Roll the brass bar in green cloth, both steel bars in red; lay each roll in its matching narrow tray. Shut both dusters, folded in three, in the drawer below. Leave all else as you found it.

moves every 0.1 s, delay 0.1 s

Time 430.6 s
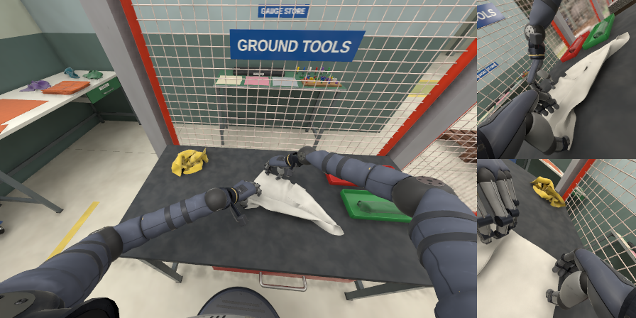C546 R541651373498600502423498564034t514522624i521571625m504571625r487572622l472574609e599575295 L513649338521596518428527437056t515489624i521418626m504418626r488418622l472415609e411612284 E505545

R500504500499500499500 L502505502492500510500t501502501
Rt499500500 L502505502491500510500
R501504500 L502505502492500508500t500502501
Rt500500499 L502505502494500506500
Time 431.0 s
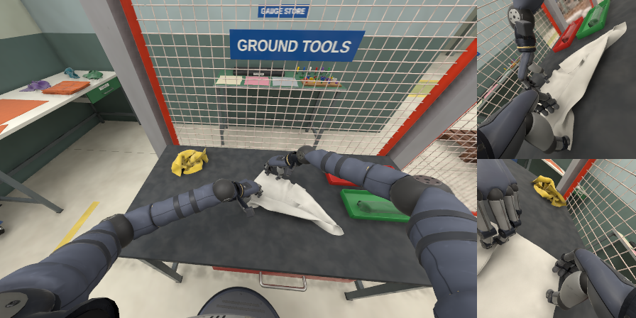C546 R541651373499600501423499564034t514522624i521571625m504571625r487572622l472574609e598574296 L513650339508599507425510435056t516489625i521418626m504418626r488418622l472415609e416610290 E505545

Rt501500500 L501504502497500504500
R501504500 L500503501499500502500m500501500r500502500l500502500
Lt500496499i500503499m500502499r500506500l500506500
Lt500491499i500505500m500503500
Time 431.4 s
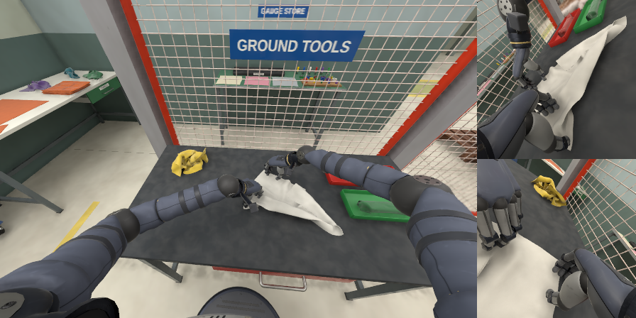C546 R541651373499600501423499564034t515522624i521571625m504571625r487572622l472574609e598574296 L513651339502600502425503434055t515489625i521418625m504419625r488419622l472418609e419608293 E505545

Lt500487498i500507499m500504499l500504500
Rt500501500 Lt500491499m500504500r500504500l500504500
Li500504500m500505500r500505500l500505500
Rt500502500i500498500m500498500r500497500l500498500 Lt500500501m500504500r500506500l500506500
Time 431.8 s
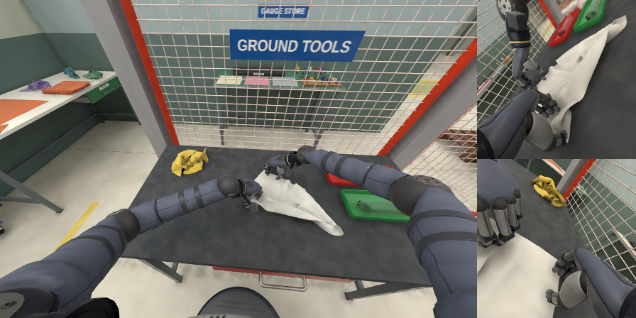C546 R541651373499600501423499564034t515522624i521571625m504571625r487572622l472574609e598574296 L513651339502600502425503434039t515478623i521425625m504423625r488426622l472424609e419608293 E505545

R501504499500499500500t500510500i500495500m500495500r500494500l500495500 Lm500503500r500505500l500505500
R501504499500498500500t500507500 Li500502500m500503500r500504500l500504500
R501504499500498500500t501504500i500495500m500495500r500494500l500495500 Lt500501500r500503500l500503500
R501504500500498500500t501504500i500495500m500495500l500495500 Li500502500m500502500r500503500l500503500
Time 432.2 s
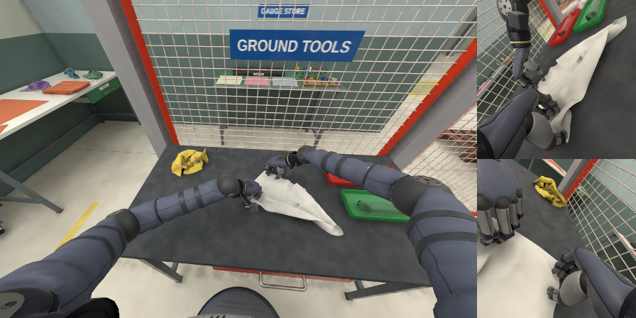C546 R541651373500600501422499562023t514528624i521566625m504566625r487566622l472569609e598575296 L513651339503600502425504434036t515478624i521427625m504427625r488431622l472429609e419608293 E505545

R502504499500498500500t501508498i500496499m500498500r500496500l500494500 Lm500502500
R502504499500497500500t502522493i499489496m501496498r500496500
Rt504532487i499484494m501493497r500496500l500496500 Lr500501500
R501503499499498500500t503523490i499487496 Ll501501500
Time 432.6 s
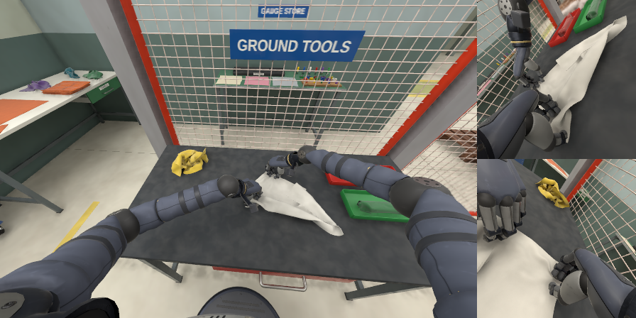C546 R542652373500600501420499560001t516543620i520558623m504560623r487561622l472563609e598576295 L513651339503600502425504434035t515479624i521428625m504429625r488433622l472431609e419608293 E505545

Rt502513495i500492498l500498500
R501502499500499500500t501510496i500492498m500498500r500498500l500498500
Rt501506498i500494499m500499501r500497500l500497500
Rt500502500i500496499m500500501
